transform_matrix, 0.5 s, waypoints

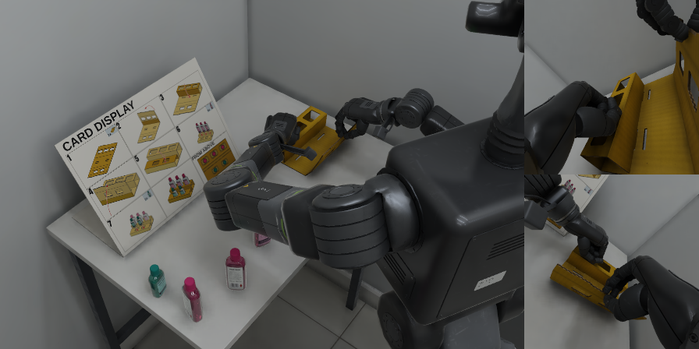R 522 -94 104, 26 13 -96, 84 45 29, 0, tips 15 41 122, 23 53 124, 6 54 123, -10 42 58, -22 41 52. L 629 9 37, 38 -32 -87, -69 53 -49, 0, tips 34 -68 98, 21 -42 63, 6 -41 64, -10 -37 58, -22 -37 55. Base. Camera -409 528 1074, 65 -27 -71, -39 -92 0
right matrix: -0.470 0.843 0.262 0.522 0.882 0.451 0.135 -0.094 -0.004 0.295 -0.956 0.104; gripper: 0.000; thumb: 0.015 0.041 0.122; index: 0.023 0.053 0.124; middle: 0.006 0.054 0.123; ring: -0.010 0.042 0.058; little: -0.022 0.041 0.052
left matrix: -0.619 -0.689 0.377 0.629 -0.785 0.529 -0.322 0.009 0.022 -0.495 -0.869 0.037; gripper: 0.000; thumb: 0.034 -0.068 0.098; index: 0.021 -0.042 0.063; middle: 0.006 -0.041 0.064; ring: -0.010 -0.037 0.058; little: -0.022 -0.037 0.055
base: 0.000 0.000 0.000

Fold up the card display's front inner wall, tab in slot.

right matrix: -0.471 0.863 0.183 0.534 0.882 0.461 0.096 -0.087 -0.001 0.207 -0.978 0.090; thumb: 0.020 0.065 0.110; index: 0.021 0.042 0.119; middle: 0.005 0.042 0.118; ring: -0.010 0.043 0.057; little: -0.022 0.042 0.051
left matrix: -0.615 -0.688 0.385 0.627 -0.788 0.537 -0.300 0.011 0.000 -0.488 -0.873 0.019; thumb: 0.033 -0.053 0.109; ring: -0.010 -0.037 0.059; little: -0.022 -0.037 0.054
